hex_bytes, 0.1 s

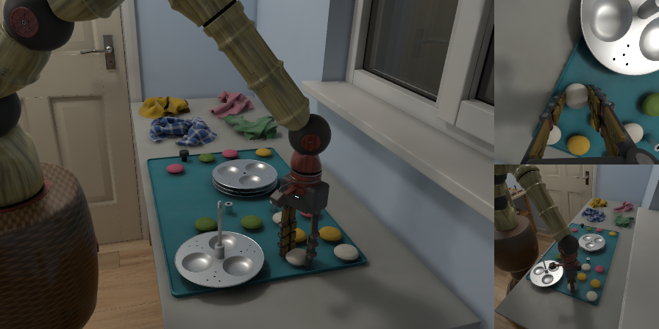R 128 585 782, 0 100 0, -72 0 69, 46. Base. Camera 617, 1 43 90, 100 -3 0

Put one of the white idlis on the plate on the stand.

7FD7FB7C1800800800A75800800800
